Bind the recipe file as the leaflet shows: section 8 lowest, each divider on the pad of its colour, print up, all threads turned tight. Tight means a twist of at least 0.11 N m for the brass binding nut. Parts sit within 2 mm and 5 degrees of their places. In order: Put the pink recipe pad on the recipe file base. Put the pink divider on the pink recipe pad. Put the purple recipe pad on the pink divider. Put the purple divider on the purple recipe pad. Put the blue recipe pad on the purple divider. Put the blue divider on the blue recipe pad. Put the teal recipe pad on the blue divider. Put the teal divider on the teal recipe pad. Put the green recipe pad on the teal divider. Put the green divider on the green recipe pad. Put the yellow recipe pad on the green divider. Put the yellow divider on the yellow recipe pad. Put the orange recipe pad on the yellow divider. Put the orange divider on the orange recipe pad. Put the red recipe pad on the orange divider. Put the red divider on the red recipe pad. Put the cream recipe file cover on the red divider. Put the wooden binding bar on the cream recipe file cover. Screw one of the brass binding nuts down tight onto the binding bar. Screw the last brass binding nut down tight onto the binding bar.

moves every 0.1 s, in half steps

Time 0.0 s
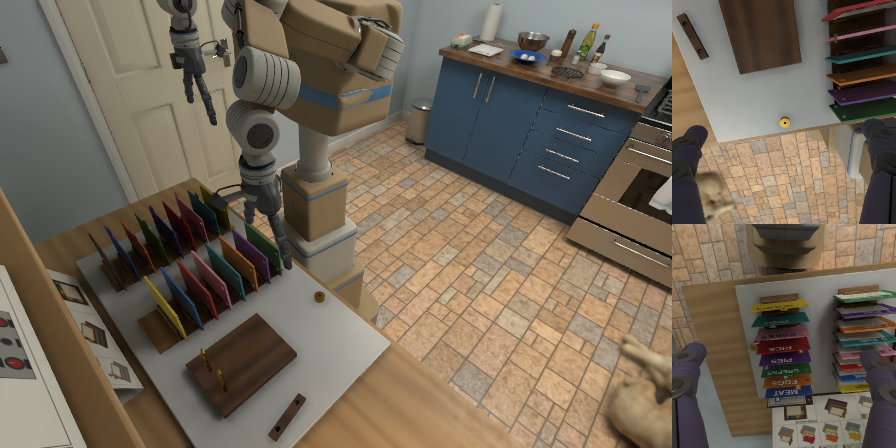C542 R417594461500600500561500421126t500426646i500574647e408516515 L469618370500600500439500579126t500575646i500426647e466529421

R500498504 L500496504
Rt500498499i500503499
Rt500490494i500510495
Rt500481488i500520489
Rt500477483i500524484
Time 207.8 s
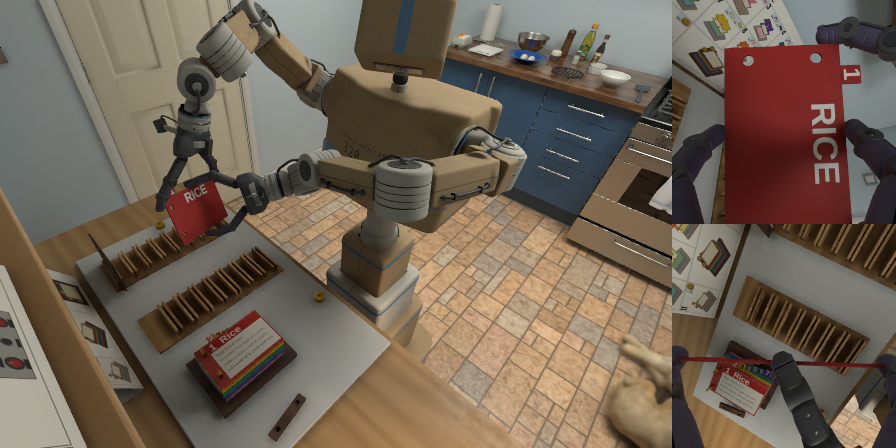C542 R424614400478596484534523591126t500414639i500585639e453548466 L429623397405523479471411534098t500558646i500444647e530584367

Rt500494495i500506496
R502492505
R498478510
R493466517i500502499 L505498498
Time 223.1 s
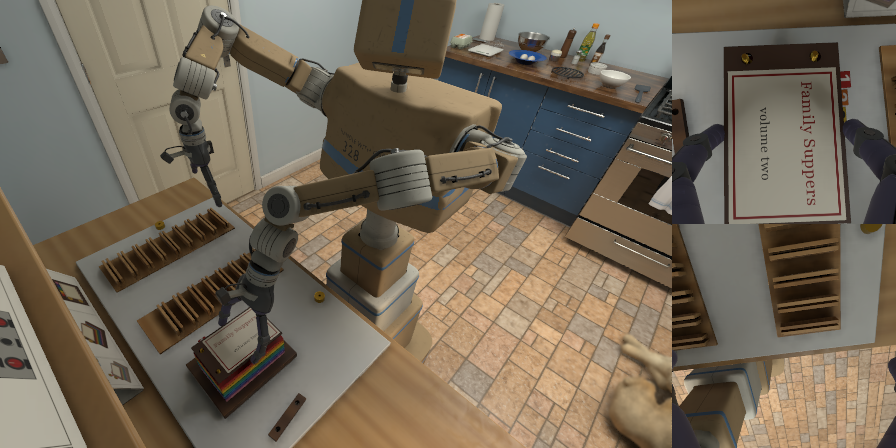C542 R413647448500600500442501581126t500408634i500592635e425560500 L454664343467588466428500570098t500558646i500443647e529581369

L504508500
hold
hold
hold
L504500502
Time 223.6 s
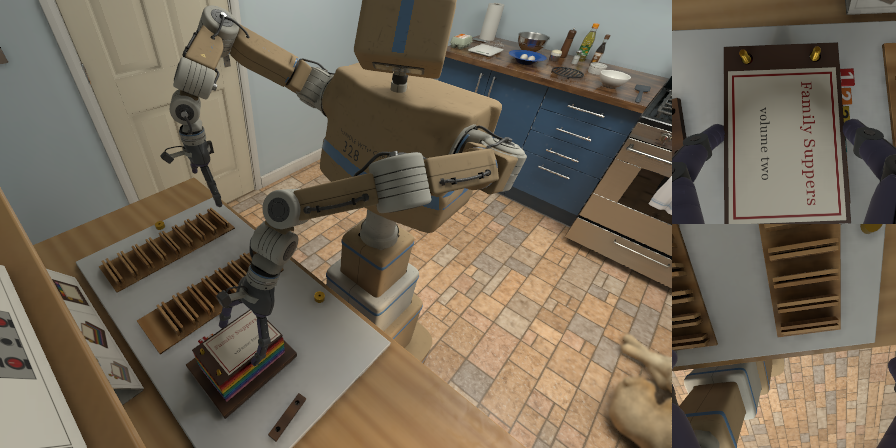C542 R413647448500600500442501581126t500408634i500592635e425560500 L454665343467588466428500570098t500558646i500443647e529582369

L504502502
L506504502
L506502500
L504500500
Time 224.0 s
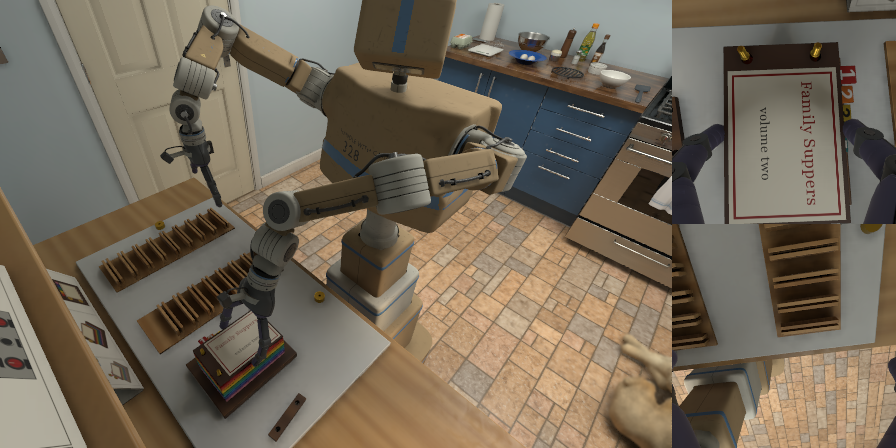C542 R413647448500600500442501581126t500408634i500592635e425560500 L454666343466588466428500570098t500558646i500443647e529583369

hold
L504498502
hold
hold
hold
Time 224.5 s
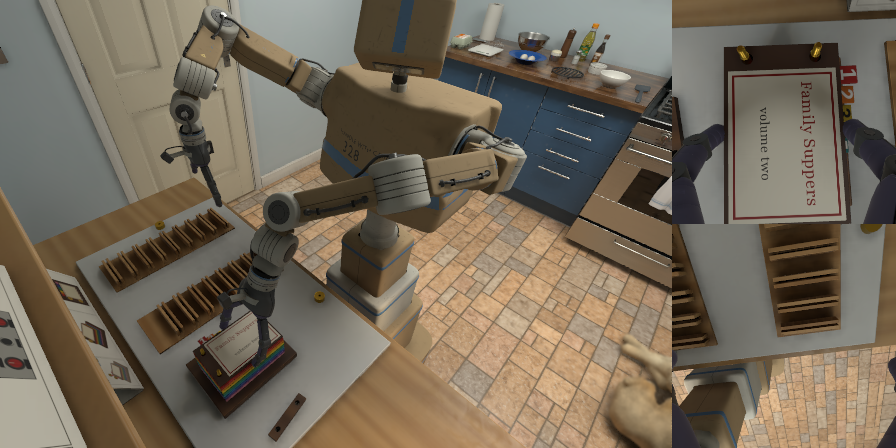C542 R413647448500600500442501581126t500408634i500592635e425560500 L454667343466588466428500570098t500558646i500443647e529583369

R501498503t500512508i500488508 Lt500497500i500504500
R500498504i500488509 L504494500t500501500i500500501
R500496506t500511508i500488508 Lt500502500i500498500
R500496506500502500500t500509505i500488506 L504490502t500504500i500496500
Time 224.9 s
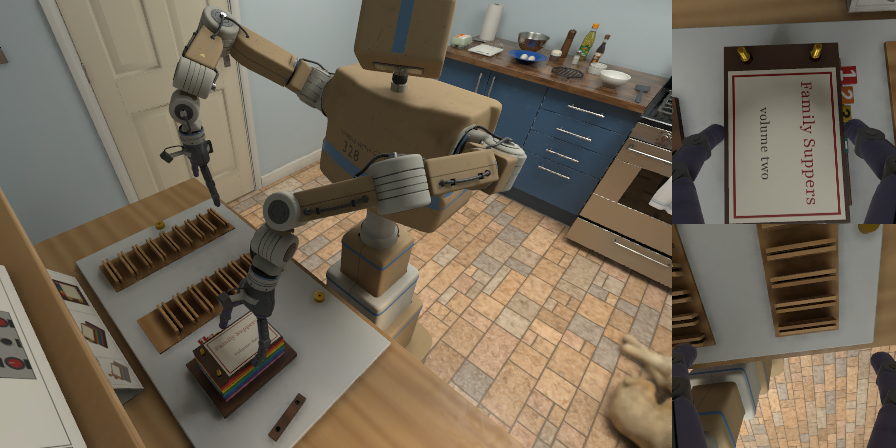C542 R412647449501600500442501581126t500420643i500580643e425560500 L454666343467588466428500570102t500559646i500441647e529583369

R499496508t500509504i500487504 L506474502t500511500i500490500
R497496512502502501500t500508502i500489502 L512458503t500512500i500488500
R495496513501504503500t500506501i500493501 L537450511506500496500t500508500
R495498513t500505500i500495500 L566448518511500489500
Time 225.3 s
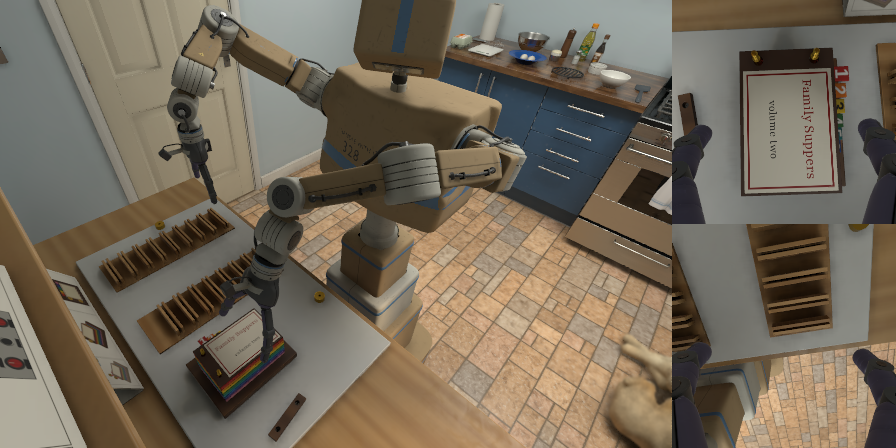C542 R411647451500600500444500583120t500431646i500567647e425560502 L459658345468589468429499570126t500572646i500429647e532577368

R494498515500504500500i500496500 L593460527514500486500
R493496517t500503500 L608480533518498483500
R493496517500504500500t500503500 L613492535518498482500
R491498516t500499500i500498500 L618492535519500480500
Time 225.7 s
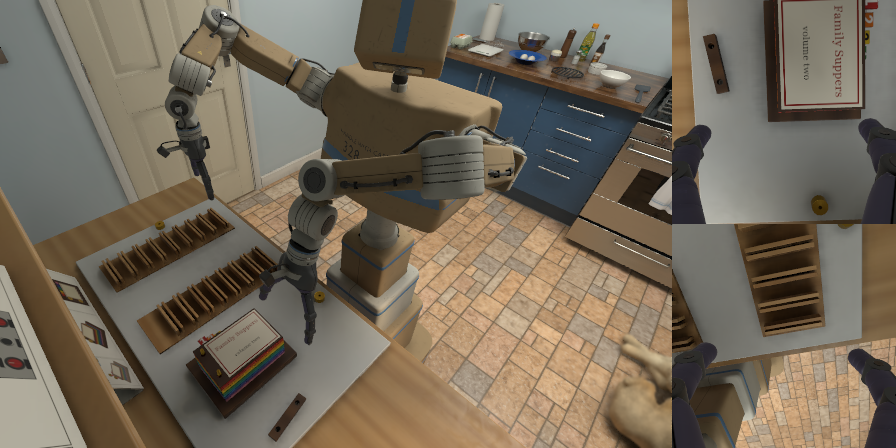C542 R409647455500600500446500584112t500435646i500563647e424561504 L480654352478595478428499570126t500572646i500429647e544567359

R492498514499504502500t500503501i500492501 L616492534519500480500
R495496513t500501500i500497500 L615492536519500480500
R497496514500502500500t500502500i500502500 L615494536518500482500
R497496512500502500500 L615492536518500482500
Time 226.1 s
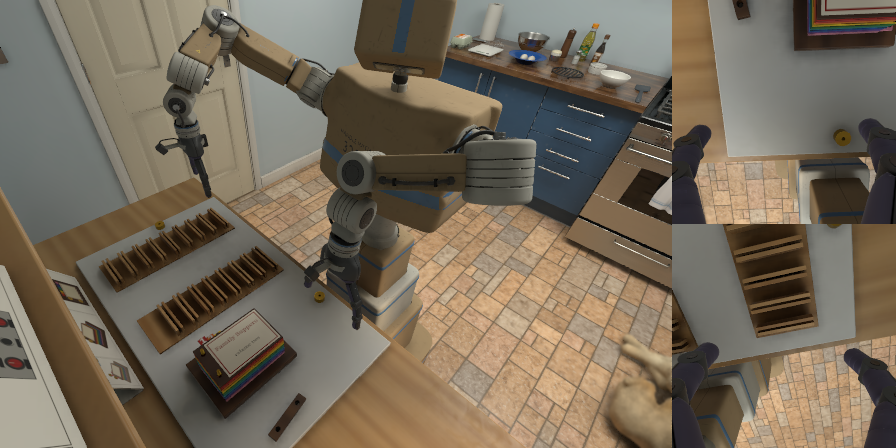C542 R407647457500600500448501585108t500436647i500561647e424561507 L504653360489599490428499570126t500572646i500429647e558564352

R498498510 L611494534518500482500e558490480
R498498506502502501500 L602494531516500481500
R498496506 L579494523513500484500
R500496504 L552496517511500489500
